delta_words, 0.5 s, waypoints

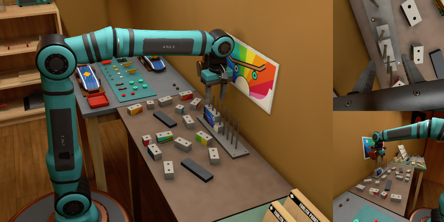R 184 666 1146, 0 100 0, -93 0 -38, 50. Camera 801, 0 53 85, 100 0 0

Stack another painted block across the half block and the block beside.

R left 97 up 27 near 77 ccw 1
